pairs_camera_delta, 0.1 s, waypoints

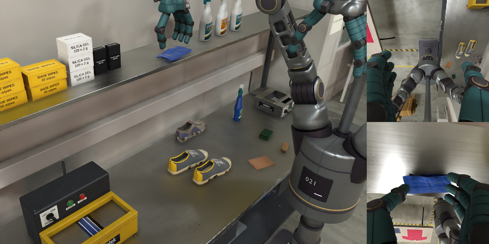R -55 -400 1778, -5 84 54, 61 -40 68, 108, tips 0 -69 231, 37 66 235, 0 67 234, -37 67 235. L 460 -214 1175, -4 85 53, -73 -39 56, 202, tips 0 120 232, 37 -117 234, 0 -117 234, -37 -117 234. Camera 1373, 5 -85 -53

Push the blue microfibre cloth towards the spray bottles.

R: position x=+1 y=+0 z=+0 rotation rx=-0.3 ry=+0.2 rz=-0.4 grip=-1 thumb thumb_x=+0 thumb_y=-1 thumb_z=+0 index index_x=+0 index_y=+1 index_z=+0 middle middle_x=+0 middle_y=-1 middle_z=+0 ring ring_x=+0 ring_y=+0 ring_z=+0 | L: position x=+0 y=-1 z=+0 rotation rx=+0.0 ry=-0.1 rz=+0.2
